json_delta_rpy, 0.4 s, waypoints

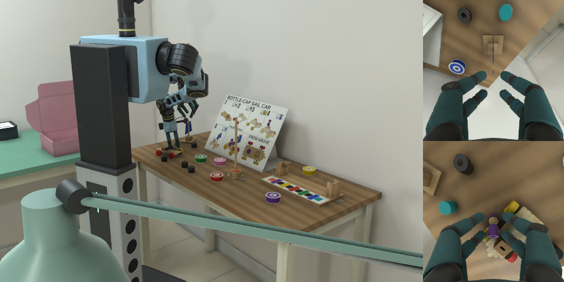R 454 107 46, 22 -2 -98, -73 -66 -15, 28, tips 18 -22 131, 19 22 131, -19 22 131, -19 -22 131. L 648 146 154, 33 5 -94, -16 99 0, 22, tips 19 19 131, 19 -19 131, -19 -19 131, -19 19 131. Base. Camera -1201 -1148 719, 81 51 -30, 53 -85 0

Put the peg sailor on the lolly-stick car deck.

{"right": {"position": {"x": 1.0, "y": -0.5, "z": -4.0}, "rotation": {"roll": 0.0, "pitch": -0.1, "yaw": 0.0}, "grip": 0.23, "thumb": {"thumb_x": 0.0, "thumb_y": 2.4, "thumb_z": 0.0}, "index": {"index_x": 0.0, "index_y": -2.4, "index_z": 0.0}, "middle": {"middle_x": 0.0, "middle_y": -2.5, "middle_z": 0.0}, "ring": {"ring_x": 0.0, "ring_y": 2.3, "ring_z": 0.0}}, "left": {"position": {"x": 0.0, "y": -0.1, "z": 0.0}, "rotation": {"roll": 0.1, "pitch": 0.0, "yaw": 0.0}, "thumb": {"thumb_x": 0.0, "thumb_y": 0.8, "thumb_z": -0.2}, "index": {"index_x": 0.0, "index_y": -0.6, "index_z": -0.3}, "middle": {"middle_x": 0.0, "middle_y": 0.4, "middle_z": -0.1}, "ring": {"ring_x": 0.0, "ring_y": -0.1, "ring_z": 0.0}}, "base": {"forward": -0.2, "left": -0.5, "turn_left": 0.0}}
